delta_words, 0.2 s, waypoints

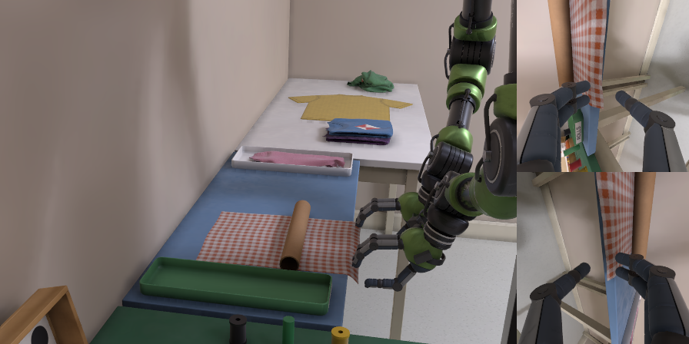R 253 588 1227, -85 50 16, -49 -87 9, 36, tips 0 -27 145, 12 26 147, -12 26 147. L 219 589 1046, -85 50 16, 49 86 -10, 36, tips 0 27 146, 12 -26 147, -12 -26 146. Base. Camera 1365, 0 34 94, 100 -1 0

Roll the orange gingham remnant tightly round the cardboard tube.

R left 24 away 5 close 1t500502500i500498500m500497500 L left 24 away 4 tipaway 0 close 1t500497500i500502500m500502500 B500500500
